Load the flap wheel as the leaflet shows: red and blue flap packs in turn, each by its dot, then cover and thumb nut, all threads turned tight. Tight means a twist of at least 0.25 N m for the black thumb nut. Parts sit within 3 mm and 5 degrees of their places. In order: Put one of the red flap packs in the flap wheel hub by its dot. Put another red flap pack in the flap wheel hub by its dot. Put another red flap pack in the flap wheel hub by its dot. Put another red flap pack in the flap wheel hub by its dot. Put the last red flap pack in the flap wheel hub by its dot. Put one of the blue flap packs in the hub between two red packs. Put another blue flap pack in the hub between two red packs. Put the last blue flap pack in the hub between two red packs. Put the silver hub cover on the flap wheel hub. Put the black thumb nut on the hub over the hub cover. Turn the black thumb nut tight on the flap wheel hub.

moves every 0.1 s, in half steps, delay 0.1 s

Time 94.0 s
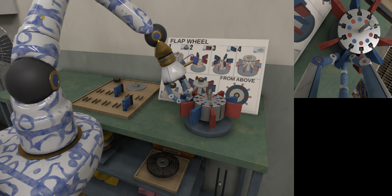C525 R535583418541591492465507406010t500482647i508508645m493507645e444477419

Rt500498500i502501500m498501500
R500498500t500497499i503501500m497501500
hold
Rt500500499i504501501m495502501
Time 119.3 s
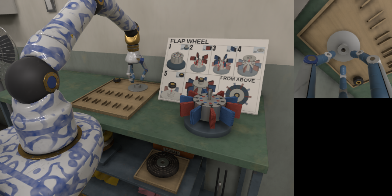C525 R482592503500600500400500504044t500469647i526515647m474515647e456496432

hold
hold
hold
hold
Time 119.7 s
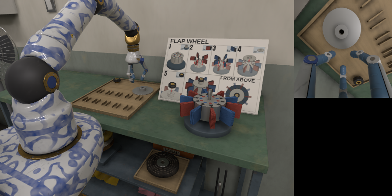C525 R482592503500600500400500504044t500469647i526515647m474515647e456496432

R507500489
R515500473
R527500453
R535502441
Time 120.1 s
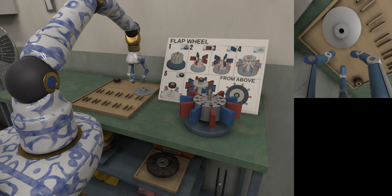C525 R484592500500600500400500503044t500470647i526515647m474515647e457492429

R530502449e507474477
R520502464
R510502483
R505500494
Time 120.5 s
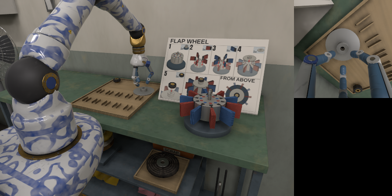C525 R490593490500600501400500504044t500469647i526515647m474515647e459488426

hold
hold
hold
R503500494
R508500487
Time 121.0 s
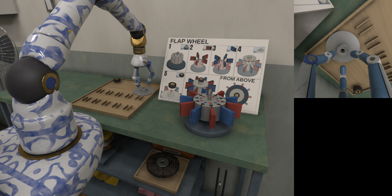C525 R491593490500600500400500504044t500469647i526515647m474515647e459488426

R512502483
R511508487
R507520493
R500528498t500503500i497498500m503498500
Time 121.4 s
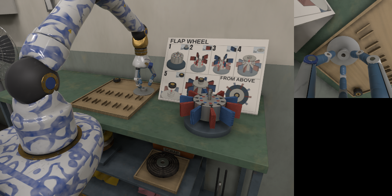C525 R493595487500600500400500504044t500469647i526515647m474515647e460488425

R500530500t500506500i495497500m504497500
R500524500i495497500m504497500
R500516500t500506500i495497500m505497500
Rt500506500i495497500m505497500
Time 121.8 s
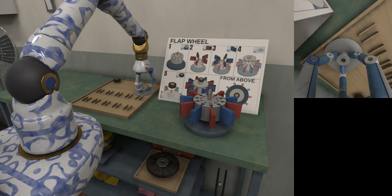C525 R492600487500600500400500504033t500476647i521512647m478513647e461490426

Rt500503500i495497500m501500500
Rt500504498i495497498m505497498
Rt500510495i488493494m513493494
Rt500516492i481489489m521488489
Rt500517492i480488489m522488488
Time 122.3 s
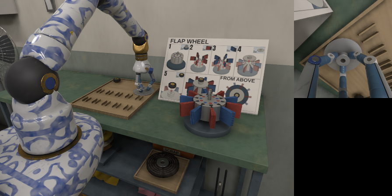C525 R492600487500600500400500504030t500478647i520511646m479512647e461490426

Rm521488489
R500500500
R500492500
R500470500
R500444500
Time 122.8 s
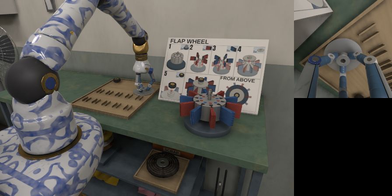C525 R492599487500600500400500504029t500478646i519511646m480512646e461489426

R500416498
R502398496
R509386487
R521388472
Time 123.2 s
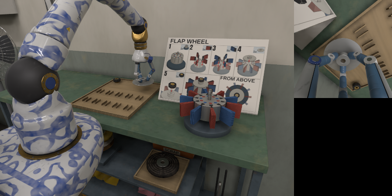C525 R493581487500600501400500503029t500478646i519511646m480512646e458481419

R542396446498498500500e497456451
R561412420e504458444
R575438404e513464441
R584466395498498500500e520472444
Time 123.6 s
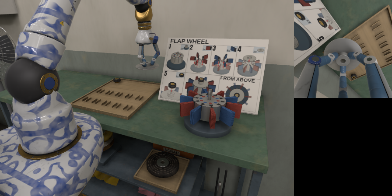C525 R503561474500600500400500502029t500478646i519511646m480512646e459472407

R584486393498496500500e523480452
R585494391e525486456
R584498393498498500500e526492463
R584500393498496500500e530496467
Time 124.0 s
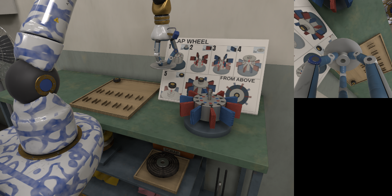C525 R521558452500600501400500501029t500478646i519511646m480512646e464468397

R584500393
R584502393498498500500
R580512398498498500500
R570522411
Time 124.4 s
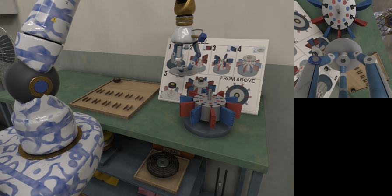C525 R539558430500600500400500498029t500478646i519511646m480512646e472469391

R551524437500498498500
R533522459
R514514481
R505504494498500500500
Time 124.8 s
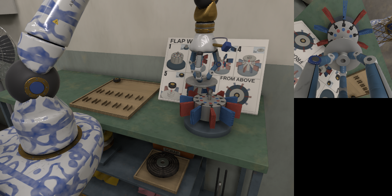C525 R549563418500600501400500497029t500478646i519511646m480512646e477471389

hold
hold
hold
R503500494
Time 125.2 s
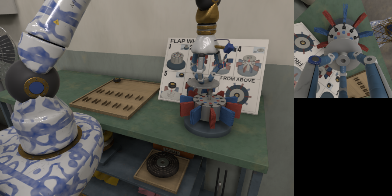C525 R549564418500600500400500497029t500478646i519511646m480512646e477471389

R508502487i480490490m520487489
R515504475
R517504470
R517504470
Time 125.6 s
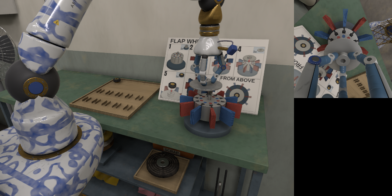C525 R552565414500600500400500497029t500478646i519511646m480511646e479472388

R515504477
R507504489
R502506496
R500508498
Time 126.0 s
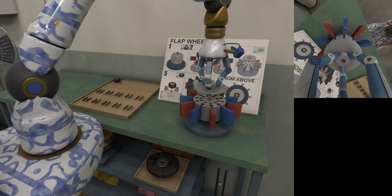C525 R554566411500600500400500497029t500478646i519511646m480511646e480473387

R500510500
R500508500
R500506500
hold
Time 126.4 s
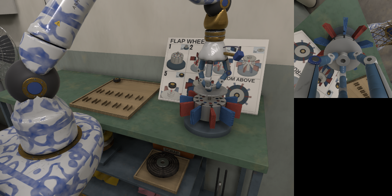C525 R554568410500600500400500497029t500478646i519511646m480511646e481473387

hold
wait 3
R500502500
R500508500
R500518500
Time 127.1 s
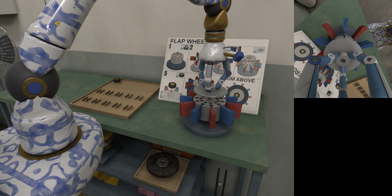C525 R554569410500600500400500497029t500478646i519511646m480511646e481474387

R500524500
R500526500
R498526502t500512495i485491493m516491493
R500520502t500504499i495497498m506497498
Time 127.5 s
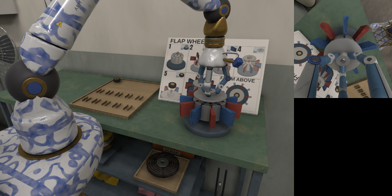C525 R554574410500600500400500497029t500478646i519511646m480511646e483475388

R500512500t500499500i501500500m499500500
Rt500499500i501501500m499500500
Rt500498500i501501500m498500500
Ri501501500m498501500
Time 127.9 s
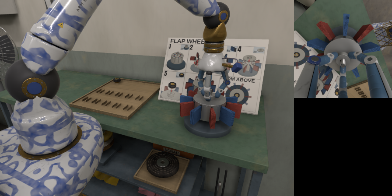C525 R554576410500600500400500497034t500475647i521512647m478512647e483475388

Rt500495500i505503500m495503500
Rt500491500i508505500m491506500
Ri507504500m490506500
Rm492505500
R500498500m495503500
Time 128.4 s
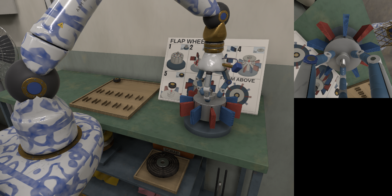C525 R554576410500600500400500497051t500467647i528516647m470517646e483475388

R500488500m497502500
R498474502m501500500
R493456505m503498500
R487444513500502500500m504498500
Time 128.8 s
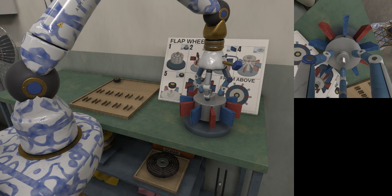C525 R553572411500600500400500497055t500466647i529517647m467519646e481474387

R470454535500504500500m503498500e467480510
R451472557502508500500
R431488581502510500500
R419496592502512500500
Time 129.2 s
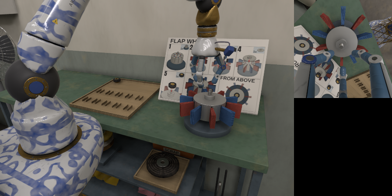C525 R546564420501600501400501501052t500466647i529517647m470517646e473469390

R415500599502512502500
R414500601502512502500
R414500601502512502500
R412500601502512500500
